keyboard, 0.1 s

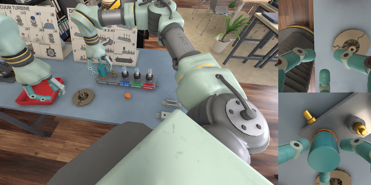R -200 404 473, 0 100 0, 29 0 -96, 53, tips 0 -34 146, 30 17 146, -30 17 147. L -330 351 269, 0 100 0, -39 0 92, 32, tips 0 24 146, 20 -12 146, -21 -12 146. Base. Head -41 52. Camera 486, 0 79 61, 100 0 0

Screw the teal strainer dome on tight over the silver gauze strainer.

R> q12 L> x1
